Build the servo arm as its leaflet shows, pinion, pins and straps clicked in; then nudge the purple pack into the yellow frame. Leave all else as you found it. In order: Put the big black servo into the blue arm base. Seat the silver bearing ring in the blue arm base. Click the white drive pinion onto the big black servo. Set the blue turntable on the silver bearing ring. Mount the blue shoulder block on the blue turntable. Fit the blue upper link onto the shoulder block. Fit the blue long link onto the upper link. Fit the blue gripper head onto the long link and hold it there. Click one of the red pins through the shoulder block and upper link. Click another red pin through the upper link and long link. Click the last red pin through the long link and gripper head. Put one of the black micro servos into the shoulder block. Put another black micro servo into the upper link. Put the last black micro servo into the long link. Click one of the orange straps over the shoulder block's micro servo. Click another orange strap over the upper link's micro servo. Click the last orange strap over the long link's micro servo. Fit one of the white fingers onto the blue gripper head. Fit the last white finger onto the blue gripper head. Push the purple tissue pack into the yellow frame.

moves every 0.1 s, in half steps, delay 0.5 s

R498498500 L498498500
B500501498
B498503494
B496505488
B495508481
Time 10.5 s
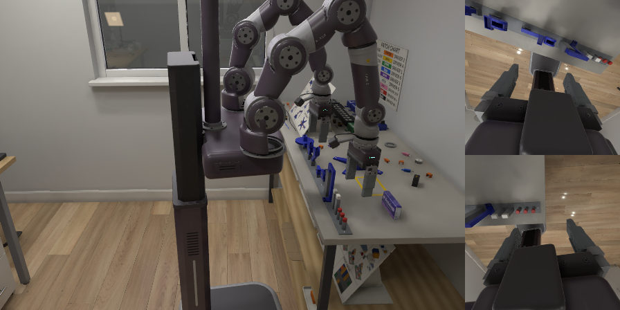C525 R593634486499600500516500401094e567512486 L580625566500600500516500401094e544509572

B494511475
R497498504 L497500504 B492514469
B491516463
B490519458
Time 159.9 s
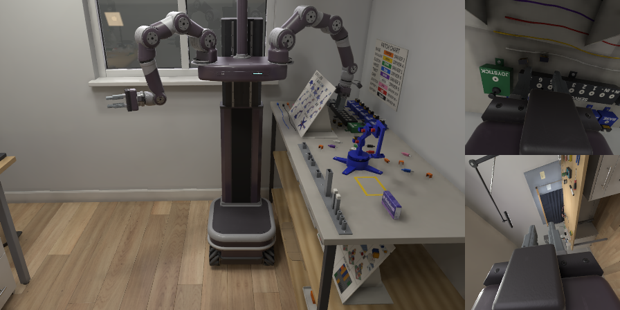C525 R359616648406500466503600494026e409548663 L650661749486599499496500600044e624545735

hold
L498516498500498500500
L494534498
L494538498
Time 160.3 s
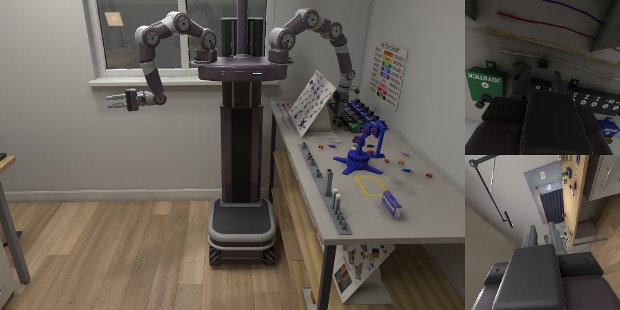C525 R359616648406500466503600494026e409548663 L650666750487599499493500600044e624550736

L496530500
L498516500
hold
hold
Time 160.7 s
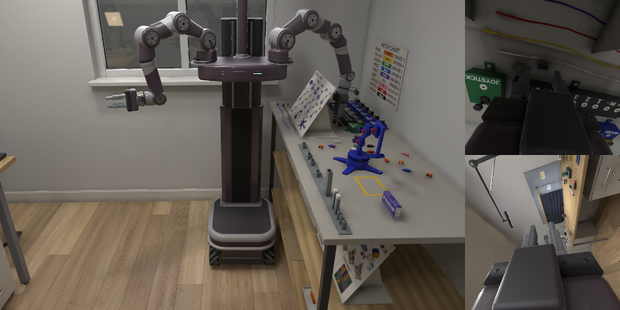C525 R359616648406500466503600494026e409548663 L649670749487599499492500600044e625553736

hold
L500500500500500500460
L500500500500500500460
L500498500500500500460
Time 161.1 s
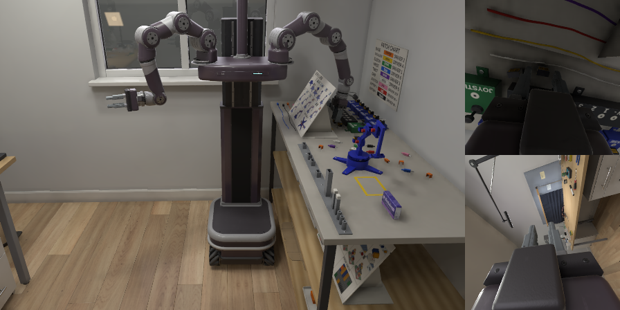C525 R359616648406500466503600494026e409548663 L649675749487599499492500600044e625557736

L498498498500500500490
L498498498500500500490
L500500500500500500490
L500500500
hold
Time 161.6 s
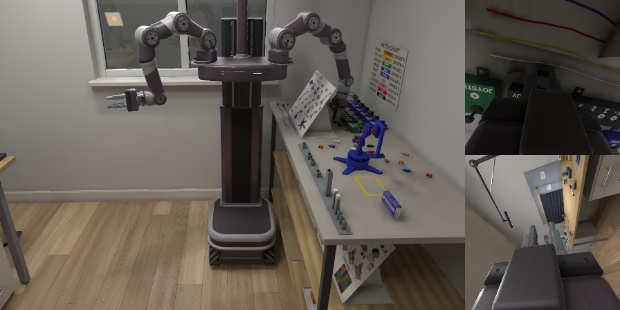C525 R359616648406500466503600494026e409548663 L649675749487599499492500600023e625557736

hold
hold
hold
L500478500
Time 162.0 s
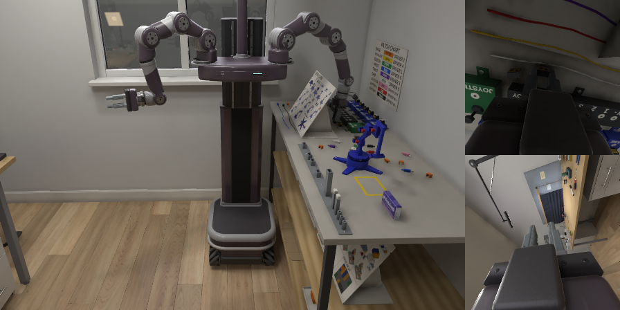C525 R359616648406500466503600494026e409548663 L649675749487599499492500600023e625557736

L500458500
L500448500500502500500
L498446496500508500500
L497446482498526500500
L496452466494544500500
L494468452494552500500
